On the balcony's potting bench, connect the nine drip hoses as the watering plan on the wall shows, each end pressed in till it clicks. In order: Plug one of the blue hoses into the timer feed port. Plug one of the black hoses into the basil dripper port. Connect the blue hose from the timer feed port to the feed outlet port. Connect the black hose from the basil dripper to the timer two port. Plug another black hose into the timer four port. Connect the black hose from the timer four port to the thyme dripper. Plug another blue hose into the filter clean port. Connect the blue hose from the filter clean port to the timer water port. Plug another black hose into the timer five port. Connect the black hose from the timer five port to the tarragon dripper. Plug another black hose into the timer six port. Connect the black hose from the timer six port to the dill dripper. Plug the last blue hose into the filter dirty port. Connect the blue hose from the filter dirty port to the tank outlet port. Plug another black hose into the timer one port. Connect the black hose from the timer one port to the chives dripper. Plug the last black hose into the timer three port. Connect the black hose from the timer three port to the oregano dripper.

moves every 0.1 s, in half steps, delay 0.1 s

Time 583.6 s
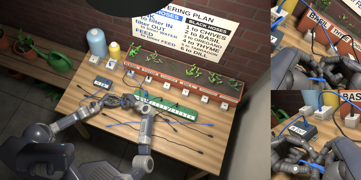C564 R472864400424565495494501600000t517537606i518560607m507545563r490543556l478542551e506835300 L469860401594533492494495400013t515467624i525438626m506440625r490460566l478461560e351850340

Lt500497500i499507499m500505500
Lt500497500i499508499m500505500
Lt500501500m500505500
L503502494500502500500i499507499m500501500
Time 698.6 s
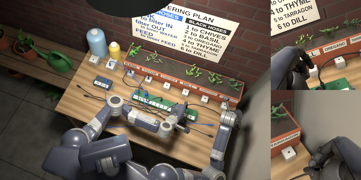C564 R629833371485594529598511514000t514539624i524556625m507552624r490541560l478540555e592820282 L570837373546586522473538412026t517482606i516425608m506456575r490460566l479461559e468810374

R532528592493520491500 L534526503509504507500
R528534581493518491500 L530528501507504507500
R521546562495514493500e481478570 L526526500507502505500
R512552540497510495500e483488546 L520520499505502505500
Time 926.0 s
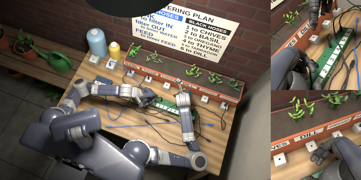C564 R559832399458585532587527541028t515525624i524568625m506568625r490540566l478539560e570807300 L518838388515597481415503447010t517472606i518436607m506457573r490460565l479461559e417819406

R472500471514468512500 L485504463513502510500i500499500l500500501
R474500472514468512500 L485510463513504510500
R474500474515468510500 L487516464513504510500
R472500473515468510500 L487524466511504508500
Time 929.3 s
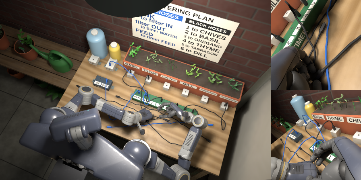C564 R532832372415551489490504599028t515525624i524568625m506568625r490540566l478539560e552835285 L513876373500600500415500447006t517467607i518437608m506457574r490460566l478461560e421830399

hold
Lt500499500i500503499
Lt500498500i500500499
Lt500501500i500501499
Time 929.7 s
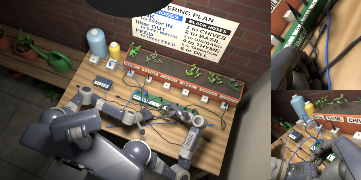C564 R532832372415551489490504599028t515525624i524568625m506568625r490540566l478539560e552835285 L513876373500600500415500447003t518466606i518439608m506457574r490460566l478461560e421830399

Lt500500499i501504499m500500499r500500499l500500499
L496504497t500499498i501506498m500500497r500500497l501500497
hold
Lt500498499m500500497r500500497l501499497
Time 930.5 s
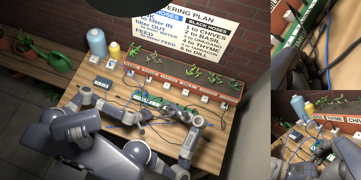C564 R532832372415551489490504599028t515525624i524568625m506568625r490540566l478539560e552835285 L513876373500600500415500447002t518466605i518441607m506457569r490460561l479461555e421830399

R492500499 L494484497498498498500t500495498i501507498m500500497r500499497l500499498
R488500498 L494466497495494495500i501507497m500500497l500499498
R488500498 L496454499492486487500t500494498i501507497r500499498
R488502498 L496452499489480480500t501493497m500499498r500499498l500499499e484506500
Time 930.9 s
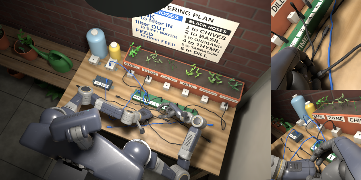C564 R531832372415551489490504599028t515525624i524568625m506568625r490540566l478539560e551836285 L513871373504600498417502444001t517466606i518443607m506457565r490459558l478459552e421830399

R488502498 L496452499487476478500l500499499
R488502498 L496454497487476480500r499499499
R488502498 L496456497487476480500
R488502498 L494460497487476478500
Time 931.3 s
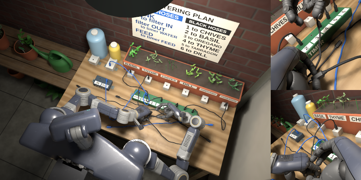C564 R529833372415551489490504599028t515525624i524568625m506568625r490540566l478539560e550837285 L513861372521597490429508430001t517465606i518443607m506456564r490458556l478458551e417832398

R486502498 L496468497487478478500
R486500498 L496478497489480480500e488518486
R488500498 L494486497489480482500e486518486
R490502498 L494492497489480482500e487522480
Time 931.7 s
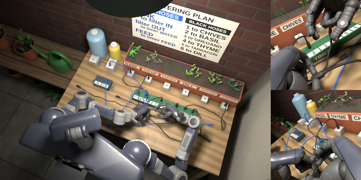C564 R527834371415551489490504599028t515525624i524568625m506568625r490540566l478539560e549838284 L513854372538591487444511418001t517465606i518443608m506456564r490458556l478458551e414837394

R488502498 L497494495489480480500e486526476
R488502498 L497492495489480480500
R488502498 L496492497491480482500
R488502498 L496494497491480482500
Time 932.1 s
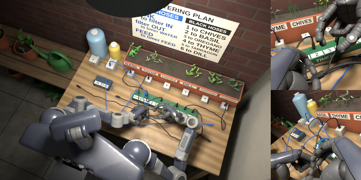C564 R524835371415551489490504599028t515525624i524568625m506568625r490540566l478539560e547839284 L513852371555583486461511409001t517465606i518443608m506456564r490458556l478458551e411844388

R488502498e499500494 L497494495489480482500
R488500498 L497494495489480482500
R488500496 L497492495489480482500
R488502498 L495492495489480480500
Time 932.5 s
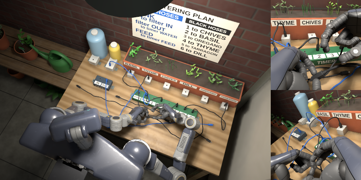C564 R523835371415551489490504599028t515525624i524568625m506568625r490540566l478539560e547839283 L514851371566574489475508404001t517465606i518443608m506456564r490458556l478458551e409847383

R488502498 L495494495489480480500e493514477
R488502498 L497494495491480482500
R488502498 L499494496492484485500
R488500498 L499496496492488487500
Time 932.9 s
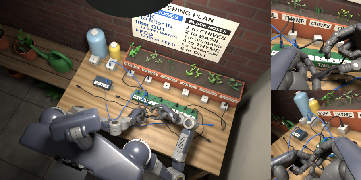C564 R521836371415551489490504599028t515525624i524568625m506568625r490540566l478539560e546840283 L514849370577564494490502400001t517465606i518443608m506456564r490458556l478458551e408851377

L496498497495492493500
hold
L498498500
hold
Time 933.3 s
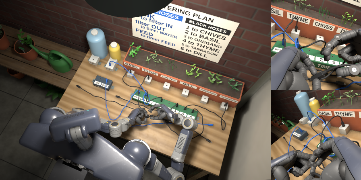C564 R520836371415551489490504599028t515525624i524568625m506568625r490540566l478539560e545841283 L514848370580560496495500400001t517465606i518443608m506456564r490458556l478458551e408852375

R496502497t500504500i500497500m500496500
R492514497499500504500t500503500i500499500m500499500
R488524496501500506500t501508499i499497500m500497499r500501498l501500498
R486528496501502506500t500501500i499500500m500499500r500501500l501500500
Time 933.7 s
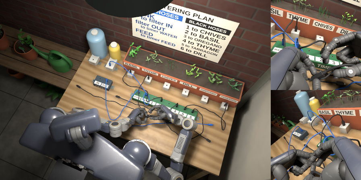C564 R519838370414549489490504599024t515528624i524567625m506566625r490540566l478539560e544842282 L514848370580560496495500400001t517465606i518443608m506456564r490458556l478458551e408852375

R487526494501502506500t500504499i500498499m500497499l500500499
R490516497t499498501i501499501m500499501r500500501l500500501
Rt500502500i500499500m500499500
Rt501507498i499497499m500497499r500500498l500500498
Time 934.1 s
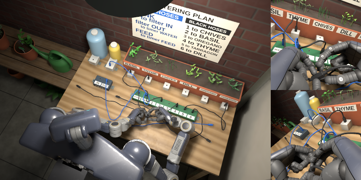C564 R517842370412546490491503600020t515530624i524565625m506564625r490541566l479539559e538846281 L514848370580560496495500400001t517465606i518443608m506456564r490458556l478458551e408852375

Rt500499500i500499500m500501500r500500501l500499500
Rr500500501l500500501
Rt499494502i501501501m500502501
Rt500497501
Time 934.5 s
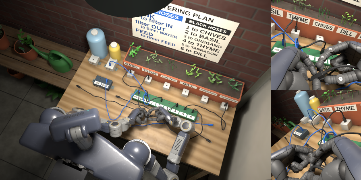C564 R517842370412546490491503600019t515531624i524564625m506565625r490541566l478539559e538846281 L514848370580560496495500400001t517465606i518443608m506456564r490458556l478458551e408852375

Rt500499500
Rt500505500i500496500m500497500
Rt500506500i500494500m500495500
Ri500494500m500495500
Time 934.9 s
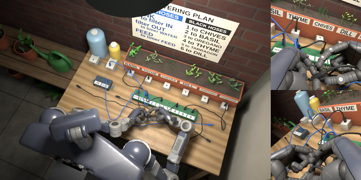C564 R517842370412546490491503600017t515531625i524562626m506563625r490541566l478539560e538846281 L514848370580560496495500400001t517465606i518443608m506456564r490458556l478458551e408852375

Rt500505500i500494500m500495500
Rt500505500i500494500m500495500
Rt500500499i500494500m500495500
Ri499499500m500497500
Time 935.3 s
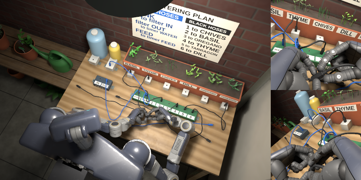C564 R517842370412546490491503600007t515534625i525555626m506557626r490541566l478539560e538845281 L514848370580560496495500400001t517465606i518443608m506456564r490458556l478458551e408852375

Rt500508498i499496498m500497498r500500499l501500499
Rt501511498i499496498m500497498r500500497l501500497
hold
Rr500500497l500500497
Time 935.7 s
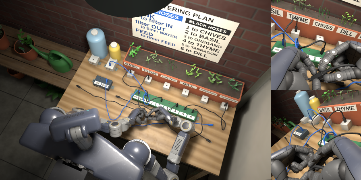C564 R517842370412546490491503600004t515536625i524554625m506557625r490541564l479539558e538845281 L514848370580560496495500400001t517465606i518443608m506456564r490458556l478458551e408852375

Rr500500497l500500498
Rr500500497l500500498
Rr500500497l500501498
Lt501495498i501505498m500499499r500499499
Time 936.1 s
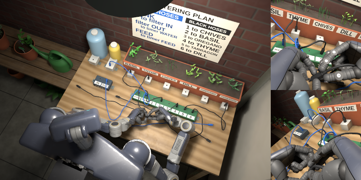C564 R517842370412546490491503600004t515536625i524554625m507557626r490540561l479540555e538845281 L514848370580560496495500400001t517465606i518443608m506456564r490458556l478458551e408852375

Rt500507498r500501498l500501498 Lt500498499i500502499m500500499r500499500
Lt500501500i500499500m500501500r500501500
Rm500497499 Lt500502500i500498500m500501501r500501500
Rl500500501 Lt501504501i500497500
Rt501505499r500500501 Lt500505500i499496499
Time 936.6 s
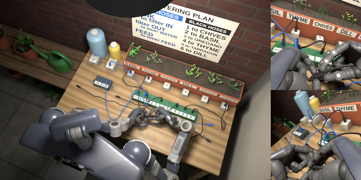C564 R517842370412546490491503600002t515537624i524553625m507557625r490541559l478541553e538845281 L514848370580560496495500400003t517466606i518441608m506456563r490458556l478458551e408852375

Lt499511500i498487499m500500505r500501502l501502502
Lt499513501i498486500m500500506r500501506l500501503
Lm500501507r500501505l501502506
Rr500500501 Lt500504500m500500503
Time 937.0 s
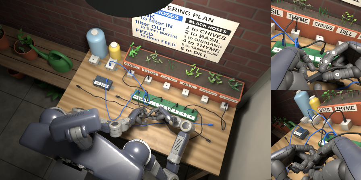C564 R517842370412546490490503600000t515539624i524552625m507555625r490541560l478541554e538846281 L514848370580560496495500400020t516478606i517429607m506456567r490460559l478460553e408852375

Lm500500504r500500502l500500503
Lm500500504r500500502l500500502
Lm500500505r500500502l500500502
R496498497 L488496498m500499505r500500502
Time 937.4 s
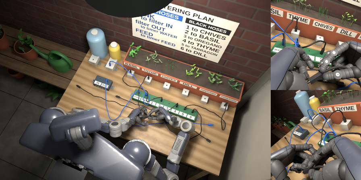C564 R517842370412546490491503600000t515539624i524552625m507555625r490541560l478541554e538845281 L514848370580560496495500400026t516482607i516425608m506457573r490460563l478460558e408852375

R498496498 L478492501r500500502
R500494498 L469488501m499500500r500500502
R504492499498504498500t500504499 L467484505m500500498
R517488495495512495500 L470480514502504500500e473500504
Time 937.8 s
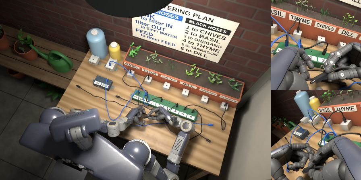C564 R517842370412546490491503600000t515539624i524552625m507555625r490541560l478541554e539845281 L509846370580560496495500400026t516481606i516425608m506456577r490460566l478461559e403854373

R534482491491518493500 L475478520502506502500m500500498e476494514
R546476489487524492500l501499501 L484474528502508502500e484488524
R553472486485530490500e519472470 L493472533502510502500
R555472484485532490500e519470470 L498472538503510505500
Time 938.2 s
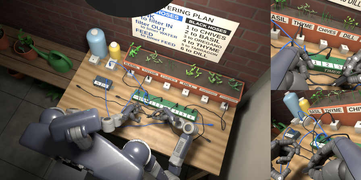C564 R524838369414550498504510599000t515540624i524552625m507555625r490541560l478540554e540842278 L505842375579561493491501400026t516481606i516425608m506456574r490460566l478461559e400852375

R555472486485530490500e520468475 L500470538503512505500
R554472490486530488500e523466479 L500470538502512502500
R552474492486530488500e525466482 L500472538502512502500
R549476495485530490500 L502474537504512503500
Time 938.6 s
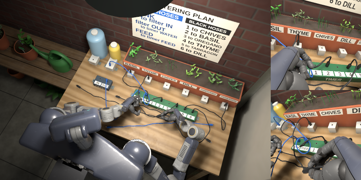C564 R538833367420558512529519594000t515540624i524552625m507555625r490541561l479540555e545835272 L505836383576564487482502402026t516481606i516425608m506456574r490460566l478461559e399847384

R548478503483532489500 L504476537505512505500
R547482511483532489500 L506478537503514505500
R544486517485530490500 L509482536503514505500
R541490522486530488500 L509486534504514503500
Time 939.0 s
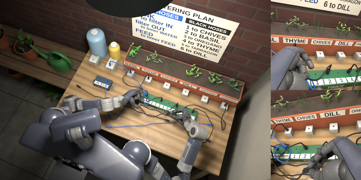C564 R550829368429567523552527581000t515540624i524552625m507555625r490541561l479540555e551828270 L506831391572567482472504404026t516481606i516425608m506456574r490460566l478461559e398841392

R540492526486532488500 L510488530504516503500e492468529
R538492528485532490500 L510492526503516505500
R538494532485530490500 L511496524503514505500
R538494532486530488500e538450532 L513498520503514505500
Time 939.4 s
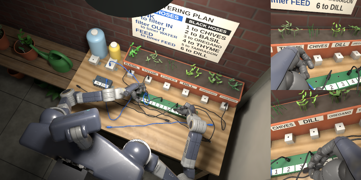C564 R561827375443576531574530561000t515540624i524552625m507555625r490541561l479540555e560817275 L509829399567570474460505409026t516481606i516425608m506456574r490460566l478461559e396834399

R538494532486532488500i499498500m500498499 L515500521503514505500
R538494532484532487500 L516502517504516503500
R538494532483532489500l500501499 L514504516504516503500
R535494534485532490500 L514504516505514505500
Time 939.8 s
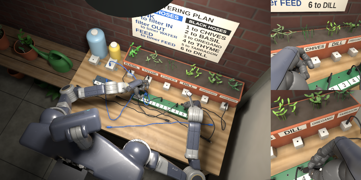C564 R569827382456584533587529541000t515540624i523552625m507555625r490541561l479540555e566809282 L513829402562572469450506413026t516481606i516425608m506456574r490460566l478461559e397830402

R531498537486530488500t501505498 L516506515505514505500e507474517
R524504540486530488500m499498499 L516506513503514505500
R517508545486532488500e515460575 L516508515503514505500
R511514550484532487500 L516510513504514503500
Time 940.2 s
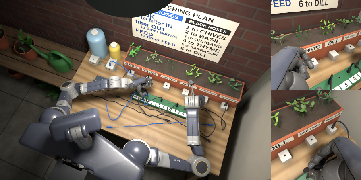C564 R577827391472590532596524516000t515540624i523552625m506555625r490541561l479541554e571800295 L516831406555576465441506420026t516481606i516425608m506456574r490460566l478461559e399825405

R504518555483530489500 L517510511504514503500
R497524558485530490500 L517512511503516505500
R493528562486532488500 L519512511503516505500
R488532563486532488500 L519514509504514503500
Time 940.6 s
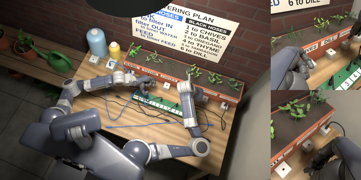C564 R580832403486596526598517490000t515540624i523552625m506554624r490541561l479541554e571794316 L520834409548578461431506428026t516481606i516425608m506456574r490460566l478461559e402821407

R486536563485530490500e458494613 L517516507504512503500
R488544553487524490500e458498593 L514514504504512503500
R490552539491518493500 L512514502504510503500
R495554519495512495500 L510510500502508502500
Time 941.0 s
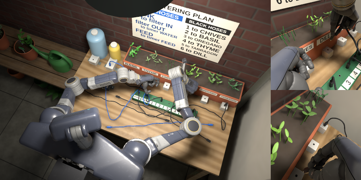C564 R578841416499599517594506467000t515540624i523552625m506554624r490541561l479541554e563793338 L525838411542581458424506435026t516481606i516425608m506456574r490460566l478461559e407819408

R497546506 L508506499502506502500
R498526500 L502504498
hold
hold
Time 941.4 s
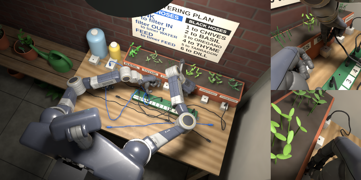C564 R578850419502599514592503462000t515540624i523552625m506554624r490541561l479541554e559798344 L527840411538582457421505439026t516481606i516425608m506456574r490460566l478461559e409819408

hold
hold
R494502489
R491504480
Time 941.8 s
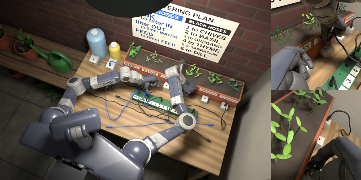C564 R578850419502599514592503462000t515540624i523552625m506554624r490541561l479541554e559798344 L526840411538582457421505439026t516481606i516425608m506456574r490460566l478461559e409819408

R494504485
hold
hold
hold
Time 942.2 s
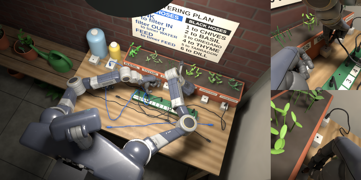C564 R577851417502599515592504462000t515540624i523552625m506554624r490541561l479541554e560799342 L526840411538582457421505439026t516481606i516425608m506456574r490460566l478461559e409819408

R498502500
R500506500 L498498498
R500510500
R500508500
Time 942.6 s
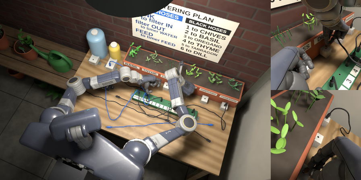C564 R577852417502599515592504462000t515540624i523552625m506554624r490541561l479541554e560799342 L526840411539582457421505439026t516481606i516425608m506456574r490460566l478461559e409819408

R498504500
hold
hold
hold
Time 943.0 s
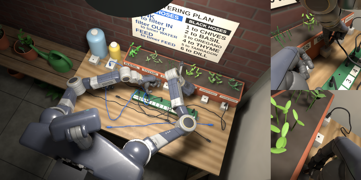C564 R577853417502599515592503462000t515540624i523552625m506554624r490541561l479541554e560800342 L526840411539582457421505439026t516481606i516425608m506456574r490460566l478461559e410819408

R498502502
hold
R497500504
R499500506
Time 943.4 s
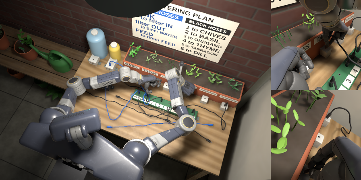C564 R577853417502599514592503462000t515541624i523552625m506553624r490541561l479541554e559800342 L526840411539582457421505439026t516481606i516425608m506456574r490460566l478461559e410819408

R499502506
R497502506
R497502506
R499502506
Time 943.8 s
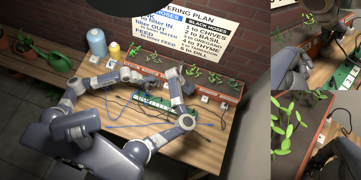C564 R577853418502599514592503462000t515540624i523552625m506553623r490541561l479541554e559799343 L526840411539582457421505439026t516481606i516425608m506456574r490460566l478461559e410819408

hold
hold
hold
hold
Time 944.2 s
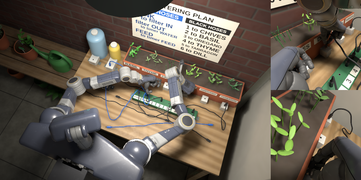C564 R578853419502599514592503462000t516540624i523552625m506552623r490541561l479541554e558799344 L526840411539582457421505439026t516481606i516425608m506456574r490460566l478461559e410819408

R498514500
R496524499
R496522499
hold
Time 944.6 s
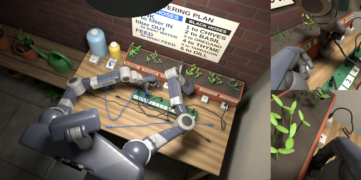C564 R577854419503599515593503462000t516541624i523552625m505549621r490541561l479541554e558800344 L526840411539582457421505439026t516481606i516425608m506456574r490460566l478461559e410819408

hold
hold
hold
hold
R499530496t500506499i500497499m501503503r499500499e497506504
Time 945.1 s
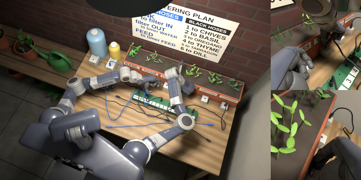C564 R578854419503599515593503462000t516541624i523552625m505549621r490541561l479541554e558800344 L526840411539582457421505439026t516481606i516425608m506456574r490460566l478461559e410819408

R499544496t500507498r499501498l500500499
R497542495t499506498
R499536496i499497499r500501498l500500499
hold
